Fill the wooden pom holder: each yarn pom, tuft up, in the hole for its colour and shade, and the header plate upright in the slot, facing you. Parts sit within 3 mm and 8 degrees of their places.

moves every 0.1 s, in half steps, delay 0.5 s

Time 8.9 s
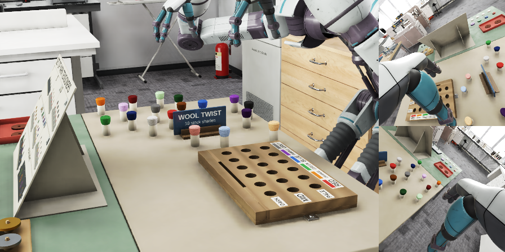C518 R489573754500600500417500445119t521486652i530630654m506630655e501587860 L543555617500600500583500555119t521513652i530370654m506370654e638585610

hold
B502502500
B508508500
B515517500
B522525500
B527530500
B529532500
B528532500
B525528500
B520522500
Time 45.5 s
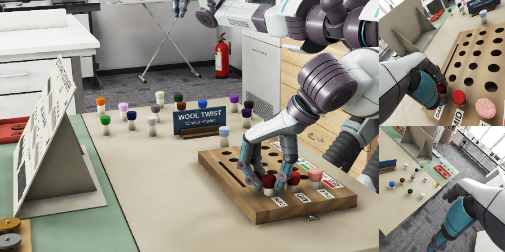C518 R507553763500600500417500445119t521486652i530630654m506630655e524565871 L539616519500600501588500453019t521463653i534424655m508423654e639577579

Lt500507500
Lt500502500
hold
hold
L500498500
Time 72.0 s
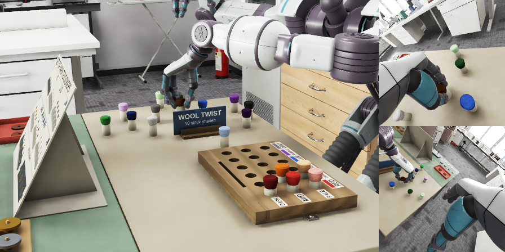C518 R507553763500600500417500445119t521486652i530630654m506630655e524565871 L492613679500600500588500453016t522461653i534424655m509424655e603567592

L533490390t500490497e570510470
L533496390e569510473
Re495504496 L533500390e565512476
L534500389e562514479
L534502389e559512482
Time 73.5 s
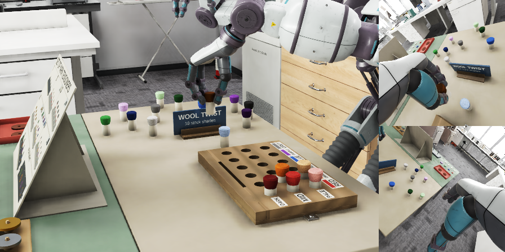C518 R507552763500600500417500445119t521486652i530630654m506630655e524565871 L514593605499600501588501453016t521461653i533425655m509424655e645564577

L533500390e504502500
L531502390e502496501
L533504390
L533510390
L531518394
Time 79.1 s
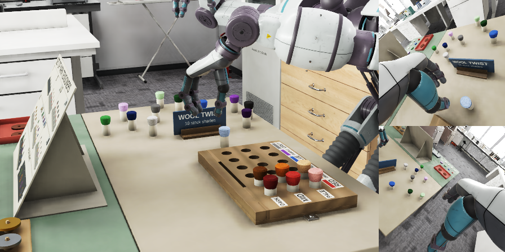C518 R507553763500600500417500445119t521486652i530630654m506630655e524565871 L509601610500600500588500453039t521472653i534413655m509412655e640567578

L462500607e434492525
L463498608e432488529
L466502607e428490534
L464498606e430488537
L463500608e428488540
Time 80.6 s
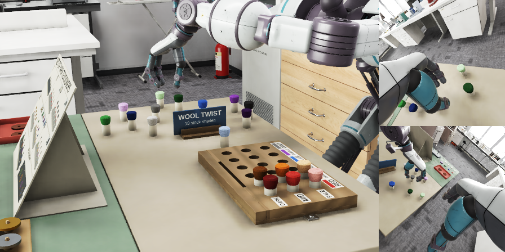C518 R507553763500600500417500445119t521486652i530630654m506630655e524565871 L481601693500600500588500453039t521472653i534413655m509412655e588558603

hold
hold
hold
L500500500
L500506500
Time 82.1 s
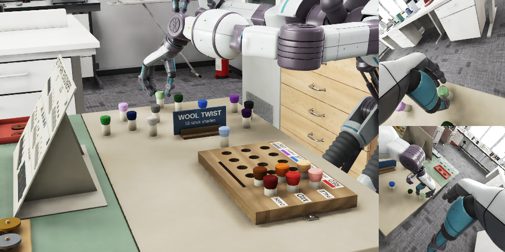C518 R507553763500600500417500445119t521486652i530630654m506630655e524565871 L473615716500600500588500453038t521472653i534413655m509413655e573564618

Lt500498500i500506500m500503500
Lt500500499i500506500m500501499
Lt500496499i500501500m500503499
L500490500t501491498i499501499m500504498
L501466498t501490498
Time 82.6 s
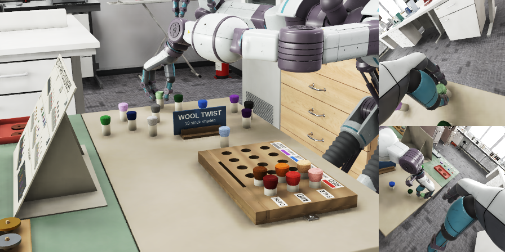C518 R507552763500600500417500445119t521486652i530630654m506630655e523565871 L473618716500600500588500453021t521463653i534421655m509422655e573565618

L503440493i499503498
L511420478m500504498e517458485
L523414459e531454471
L531422437t501492498m499505498e545460458
L541442419t501491498e559480444
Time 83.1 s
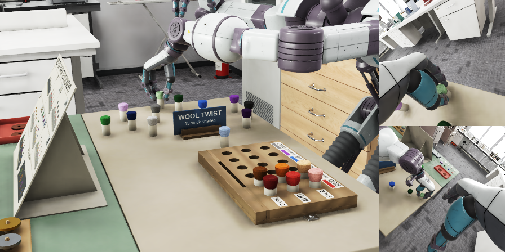C518 R507553763500600500417500445119t521486652i530630654m506630655e523565871 L473617716500600500588500453018t521463653i534425655m509424655e573565618

L546462406t501490497i499504499e571490436
L551480400i499505499e575500435
L551490398m500505498e579506437
L551500398e579514441
L551502398e582514444
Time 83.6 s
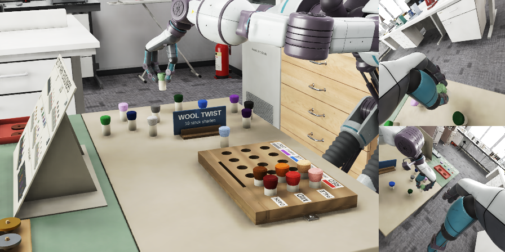C518 R507553763500600500417500445119t521486652i530630654m506630655e524565871 L477599709499600500588501453017t521462653i534424654m509424655e579556612

L551502398e585514448
L551502398e586514452
L551500400e586512457
L551502398e584514462
L551500398e584512467
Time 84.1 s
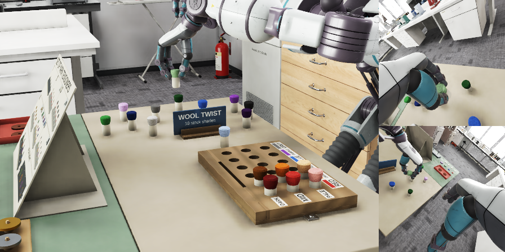C518 R507553763500600500417500445119t521486652i530630654m506630655e524565871 L490593684499600500588501453016t522461653i533424655m509424655e598556596

L551500400e583514470
L551500400e581514474
L551502400e577512479
L551500400e576508483
L551500400e577508485
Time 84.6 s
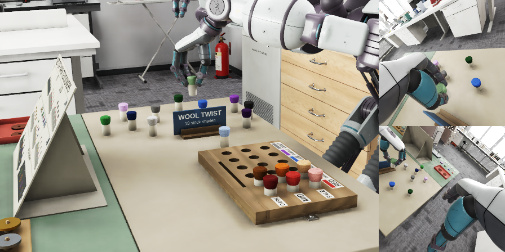C518 R507553763500600500417500445119t521486652i530630654m506630655e524565871 L503593658499600500588501453016t522461653i533424655m509424655e621559584

L553500398e574510488
L551500398e570508491
L551502400t500491498e565510494
L551500400e562504497
L551500400
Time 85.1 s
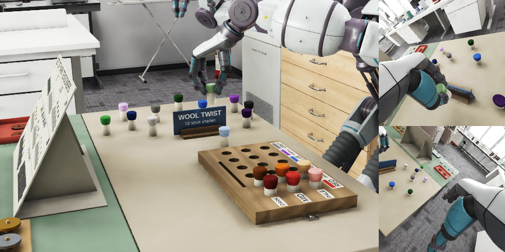C518 R507552763500600500417500445119t521486652i530630654m506630655e524565871 L516593632499600500588501453016t522461653i533424655m509424655e642563578

L551498400
L553502400
L551500398e547502501
L551502400e542498502
Re497502497 L551502400e532500502
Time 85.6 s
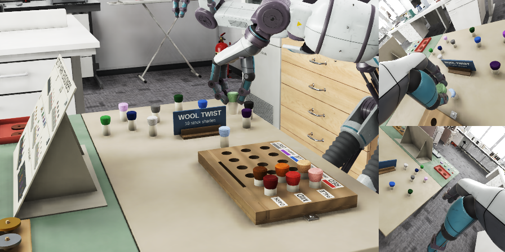C518 R507553763500600500417500445119t521486652i530630654m506630655e524565871 L529594606499600501588501453017t521461653i533425655m509424655e660565576

L551504400e527502502
L550512401e523506503
L548528407e523508503
L541544417
L531554439
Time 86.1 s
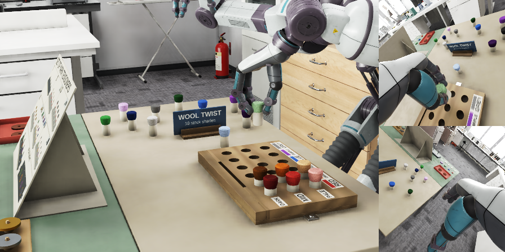C518 R507553763500600500417500445119t521486652i530630654m506630655e524565871 L543594580499600501588501453017t521461653i533425655m509424655e673566576

L516554465
L508542486
L503520497
hold
L499500502
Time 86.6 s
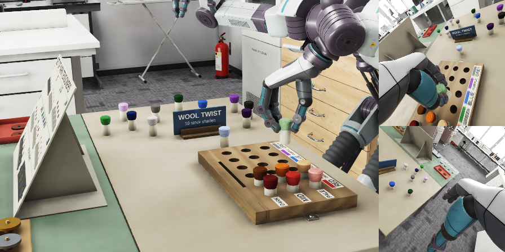C518 R507553763500600500417500445119t521486652i530630654m506630655e524565871 L555599556499600501588501453017t521461653i533425655m509424655e679568576

hold
hold
L500506500
L499512502
L499518502
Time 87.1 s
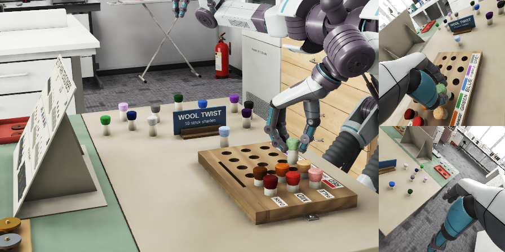C518 R507553763500600500417500445119t521486652i530630654m506630655e524565871 L557607551500600501588500453017t521461653i533425655m509424655e681571577

L500520500
L500522500
L500524500t500493498i500504499m500504499
L500526500t500498500i500501500m500501500
L500526500t500501500i500499500m500499500e502502501
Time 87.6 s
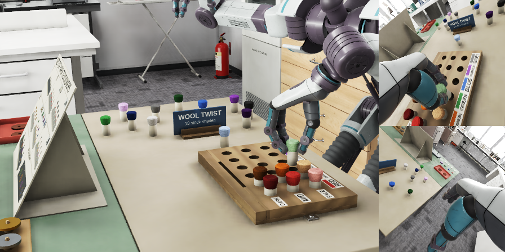C518 R507553763500600500417500445119t521486652i530630654m506630655e524565871 L557608551500600500588500453017t521461653i533425655m509424655e681572577

Re496500500 Le500500500
L500504500t500501500i500499500m500499500
Li500498500m500499500
Lt500503500i500497500m500496500
Lt500507500i500492500m500492500
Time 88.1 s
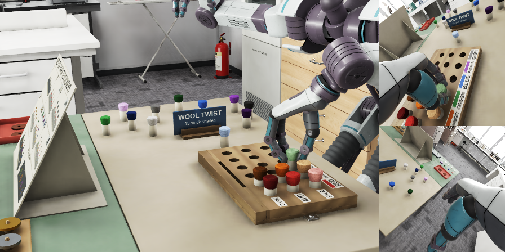C518 R507553763500600500417500445119t521486652i530630654m506630655e524565871 L557614551500600500588500453017t521462653i534424655m509424655e681573577

Lt501509500i500490500m500490500
Lt501506500
hold
hold
hold
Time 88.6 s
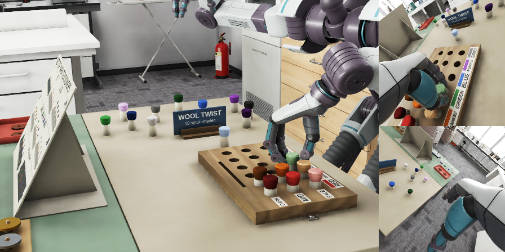C518 R507553763500600500417500445119t521486652i530630654m506630655e524565871 L557616551500600501588500453022t521464653i534422655m509422655e682574577

L500486500
L497462501
L481448516
L453452537e467480496
L428468557
L413482567
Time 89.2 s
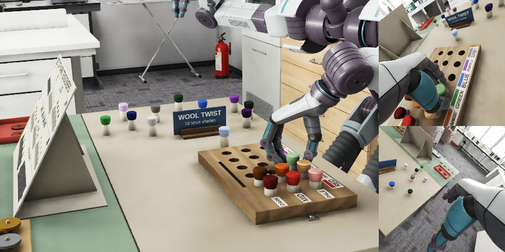C518 R507553763500600500417500445119t521486652i530630654m506630655e524565871 L557616551500600501588500453039t521472653i534412655m509412655e682574577

L410494570
L410496570e432498499
L412498570e431494501
L411498572e426494503
L411500572e427496505
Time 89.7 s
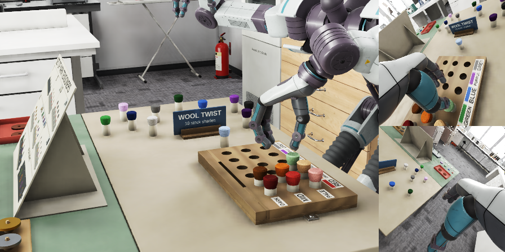C518 R507553763500600500417500445119t521486652i530630654m506630655e523566871 L547606560500600501588500453039t521472653i534412655m509412655e672570576

L409500572
L410500570
L410500570e419498515
L412500570e420494518
L411500572e418492521
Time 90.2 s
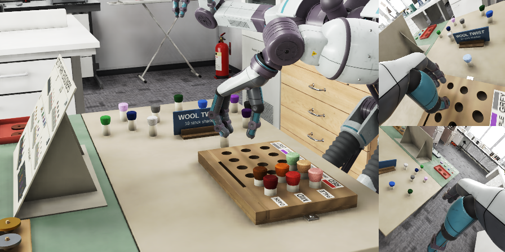C518 R507552763500600500417500445119t521486652i530630654m506630655e523565871 L526605576501600500588500453039t521472653i534412655m509412655e657570576

L411500572e417494525
L410500570e417492530
L412500570
L412498570
L412500570e412492543
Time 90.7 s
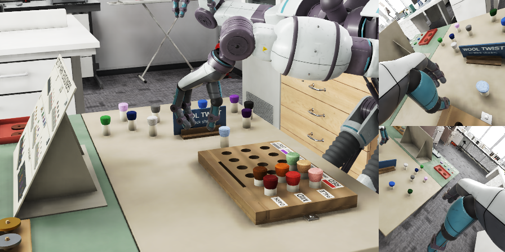C518 R507553763500600500417500445119t521486652i530630654m506630655e523565871 L503605594501600501588500453039t521472653i534412655m509412655e635569579

L410500570e414492548
L409498572e417494553
L411500572e417494557
L412502570e415494563
L410502570e414494571
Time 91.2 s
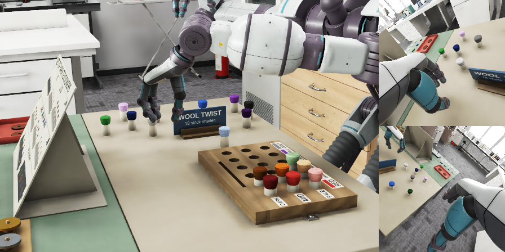C518 R507553763500600500417500445119t521486652i530630654m506630655e523566871 L480605613501600501588500453039t521472653i534412655m509412655e612567587

L413504569e421496574
L418504566e427496576
L431510554e436500569
L448512539e453502554
L468512522
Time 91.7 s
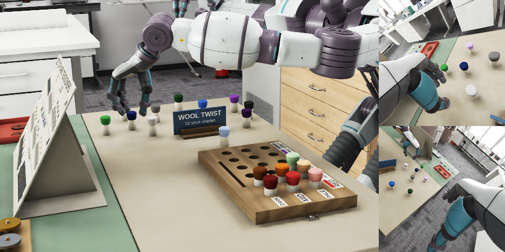C518 R507553763500600500417500445119t521486652i530630654m506630655e523566871 L457605631501600501588500453039t521472653i534412655m509412655e589565602

hold
hold
L503500499
hold
hold
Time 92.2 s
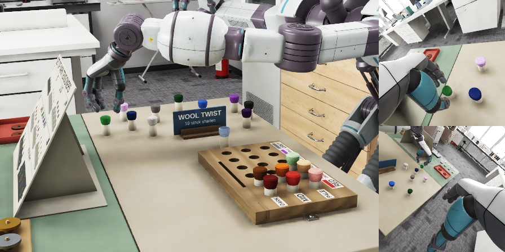C518 R507553763500600500417500445119t521486652i530630654m506630655e523566871 L438607646501600501588500453039t521472653i534412655m509412655e571565621

L500512500
L500524500
L500536500
L500540500t500497500i500502500m500502500
L500538500t500494500i500505500m500506500
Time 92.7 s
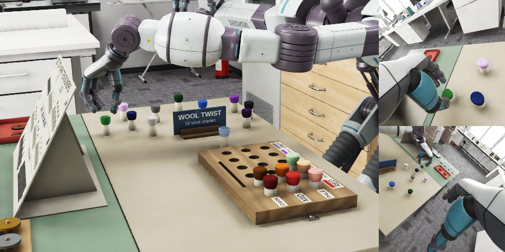C518 R507552763500600500417500445119t521486652i530630654m506630655e523566871 L436608647500600500588500453039t521472653i534412655m509412655e569565622

L500528500t500494500i500505500
L500516500t500495500i500505500m500506500
Lt500496500i500506500m500506500
Lt500496500i500505500m500506500
Lt500496500i500506500m500506500
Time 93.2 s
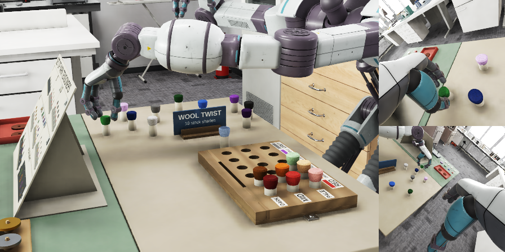C518 R507553763500600500417500445119t521486652i530630654m506630655e523566871 L436614647500600500588500453039t521472653i534412655m509412655e570569622

Lt500496500i500506500m500506500
Lt499500500i500506500m500501500
Lt500498499i500501499m500502499
L502496501t500493498i500501499m500503498
L503474497t501489497i499502499m500505498e506482496
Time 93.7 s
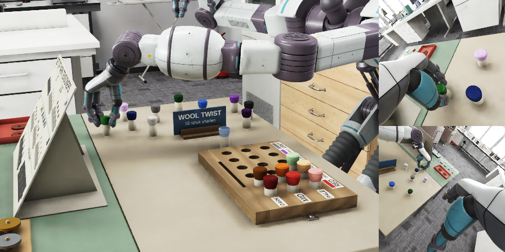C518 R507553763500600500417500445119t521486652i530630654m506630655e523566871 L436618647500600500588500453022t522464653i534421655m509422655e570571622

L510450491t501491498m500504498e511468489
L531436471e530466467
L557444449e551476443
L574458428i500504498m500505498e573488426
L585476422t500491498e576496423
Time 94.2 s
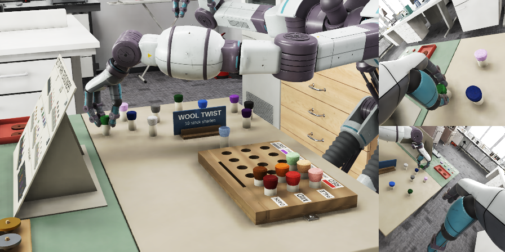C518 R507553763500600500417500445119t521486652i530630654m506630655e523566871 L436618647500600500588500453018t521463653i534425655m509425655e570571621

L588490419i499505499e582502425
L588496419t501490498i499504499e588504430
L588498419e585506437
L588500419e585508443
L589502417e583510449
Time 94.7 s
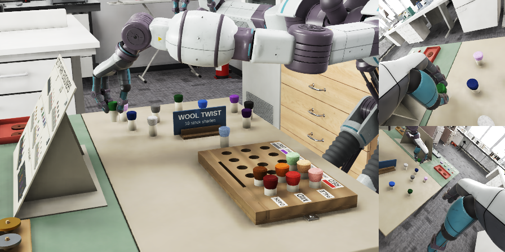C518 R507553763500600500417500445119t521486652i530630654m506630655e524565871 L446605638499600500588501453017t522462653i534425655m509425655e579564611

L589502417e583510453
L589502417e583508458
L588502419e584508462
L588502419e580508467
L588500419e580506472
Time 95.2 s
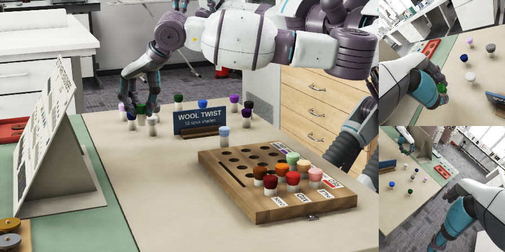C518 R507552763500600500417500445119t521486652i530630654m506630655e524565871 L468603618499600500588501453016t522462653i534425654m509425655e602565593

L586500418e581504476
L588500419e577506479
L588502419e574504482
L589502417e571504485
L586500418e569504489
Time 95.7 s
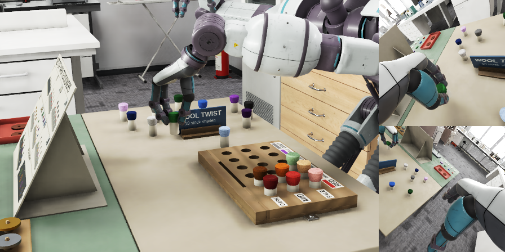C518 R507553763500600500417500445119t521486652i530630654m506630655e524566871 L491603597499600500588501453016t522462653i534425654m509425655e624568582

L588500419e568502491
L587502421e563504493
L586502420e560502496
L582504423e553502497
L577508430e552500499
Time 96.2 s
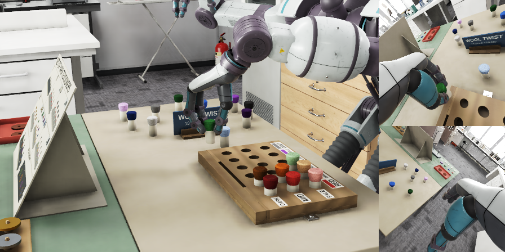C518 R507553763500600500417500445119t521486652i530630654m506630655e524565871 L514603576499600500588501453015t522461653i534425654m509425654e644569577

Re498500499 L558516446
L537520465
L517516483
hold
hold
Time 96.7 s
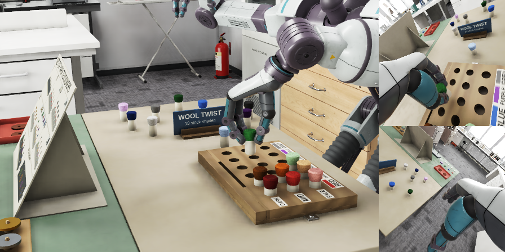C518 R507552763500600500417500445119t521486652i530630654m506630655e524565871 L536604556499600500588501453015t522461653i534425654m509425654e661570575

hold
hold
L500506500
L500512500
L500518500
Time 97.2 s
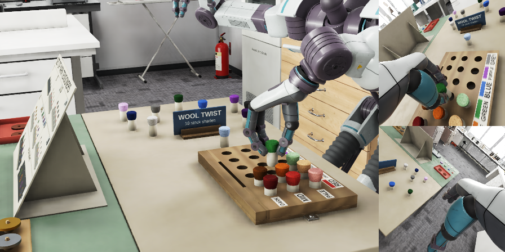C518 R507553763500600500417500445119t521486652i530630654m506630655e524565871 L545607547500600501588501453015t522461653i534425654m509425654e667571575

L501520498
L501522498
L500524500t500493498i499504499m500503499
L500526500t500498500i500501500m500501500
L500526500t500501500i500499500m500499500
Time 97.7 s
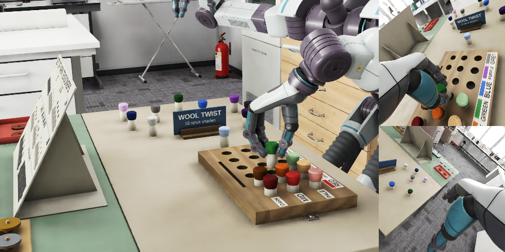C518 R507553763500600500417500445119t521486652i530630654m506630655e524565871 L545609547500600500588500453015t522461653i534425654m509425654e667571575

L500516500
Lt500501500i500499500m500499500
Li500499500m500499500
Lt500503500i500497500m500496500
Lt500507500i500492500m500491500
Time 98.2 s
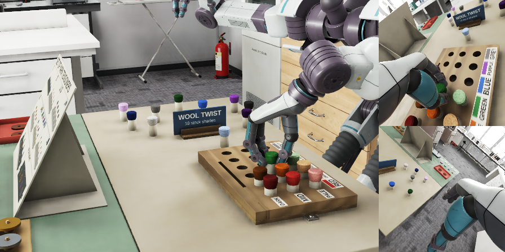C518 R507553763500600500417500445119t521486652i530630654m506630655e524565871 L545615547500600500588500453017t522462653i534424655m509425655e667573576

Lt500509500i500490500m500488500
Lm500491500
Lt500503500m500496500
hold
hold
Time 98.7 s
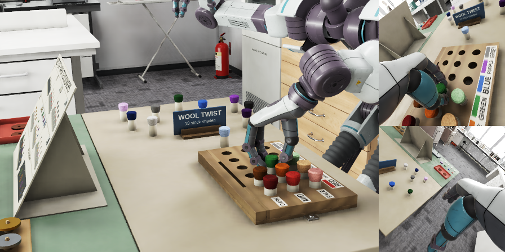C518 R507553763500600500417500445119t521486652i530630654m506630655e524565871 L545616547500600500588500453022t522464654i534422655m509422655e668574576

L500486500
L500462500
L493442517
L484434545e498472499
L472444575
L465460594
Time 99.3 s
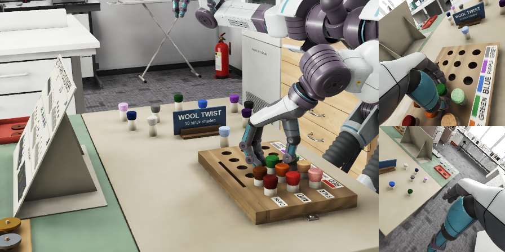C518 R507553763500600500417500445119t521486652i530630654m506630655e524565871 L545616547500600501588500453039t522472654i534413655m509412655e668574576

L462482606
L461492609e489496500
L461496609e483492500
L461498609e478496500
L461500609e474500500
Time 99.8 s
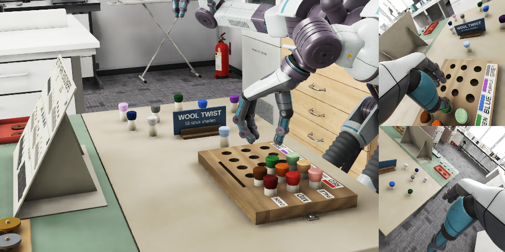C518 R507553763500600500417500445119t521486652i530630654m506630655e523565871 L541602558500600500588500453039t522472654i534413655m509412655e667569575

L458500610e465498501
L460500611e461496502
L461500609e458496503
L461500609e451496504
L460500611e448494505
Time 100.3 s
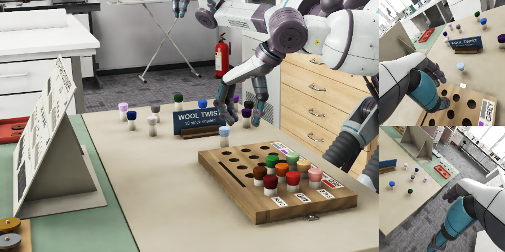C518 R507553763500600500417500445119t521486652i530630654m506630655e523565871 L531601586500600500588500453039t522472654i534412655m509412655e663568575

L462502612e443494508
L460498611e438492510
L461498609e437492512
L461500609e429492515
Re502498501 L461500609e428490519
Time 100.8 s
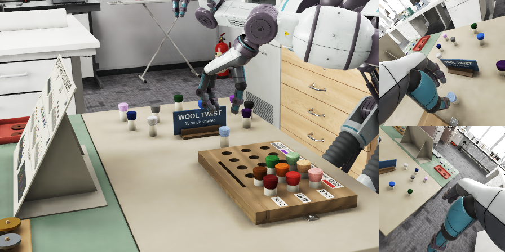C518 R507553763500600500417500445119t521486652i530630654m506630655e524565871 L521601614500600500588500453039t522472654i534412655m509412655e652567576

L460502611e422492523
L460498611e423490525
L462502612e422488529
L461500609e419484535
L461500609e418490538
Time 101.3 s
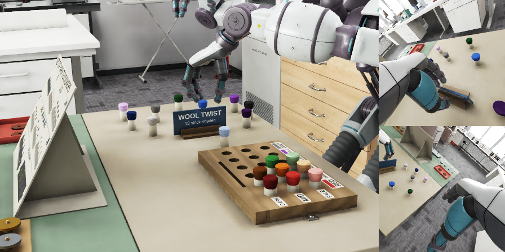C518 R507553763500600500417500445119t521486652i530630654m506630655e523565871 L511601642500600500588500453039t522472654i534412655m509412655e636565579

L461500609e416490544
L460504611e416490548
L462510607e419490552
L465518600e426502550
L472526581e439508545
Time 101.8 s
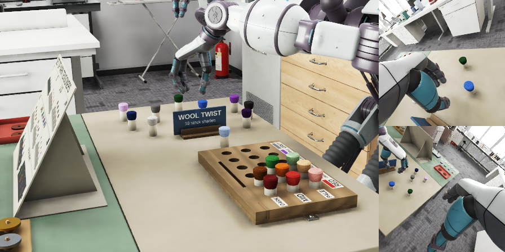C518 R507552763500600500417500445119t521486652i530630654m506630655e523565871 L501601671500600500588500453039t522472654i534412655m509412655e615561586

L480536555e460516529
L489530528e481512514
L496516509
hold
hold
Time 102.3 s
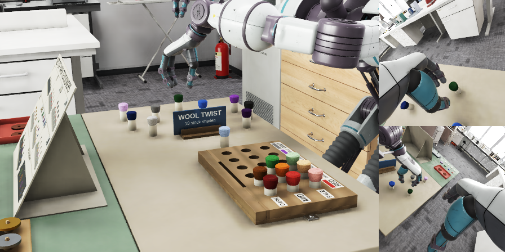C518 R507553763500600500417500445119t521486652i530630654m506630655e523566871 L491603698500600500588500453039t522472654i534412655m509412655e593559599

hold
L502512501
L502524501
L502536501
L500540500t500496500i500502500m500502500
